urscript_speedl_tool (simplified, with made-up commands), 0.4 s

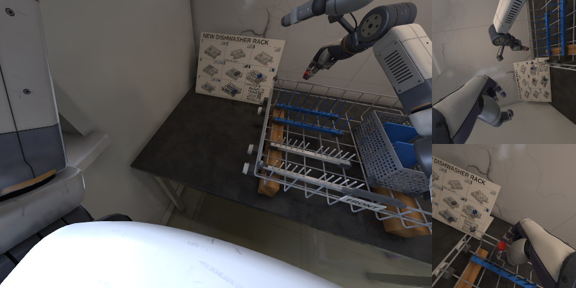R 349 280 557, -31 95 9, 28 0 96, 8, tips 16 31 125, 16 62 125, 6 45 62, -10 43 56, -22 42 51. L 134 60 310, -54 51 67, -76 6 -65, 20, tips 15 -22 124, 15 -71 126, 7 -44 74, -10 -40 66, -21 -39 60. Base. Camera 513, 0 79 62, 100 0 0

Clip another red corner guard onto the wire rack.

right: speedl(in_tool([0.172, 0.055, 0.034, -0.02, -0.03, 0.05]), a=5)
right: rq_move(255)
right: set_thumb([0.000, 0.000, 0.000])
right: set_index([0.000, 0.000, 0.000])
right: set_middle([0.000, 0.000, 0.000])
right: set_ring([0.000, 0.000, 0.000])
right: set_little([0.000, 0.000, 0.000])
left: speedl(in_tool([0.000, 0.000, 0.000, 0.00, 0.00, 0.00]), a=5)
left: rq_move(204)
left: set_thumb([0.000, 0.000, 0.000])
left: set_index([0.000, 0.000, 0.000])
left: set_middle([0.000, 0.000, 0.000])
left: set_ring([0.000, 0.000, 0.000])
left: set_little([0.000, 0.000, 0.000])
set_base([0.000, 0.000, 0.000])
